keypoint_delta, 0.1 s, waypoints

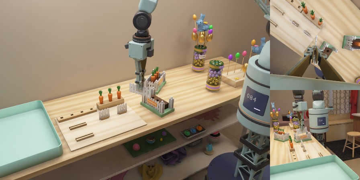R 24 615 1180, -3 100 -1, 49 2 87, 3. Base. Camera 1543, 0 48 88, 100 0 0

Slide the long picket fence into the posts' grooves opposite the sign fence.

R549498523505500508506499496 B500500500
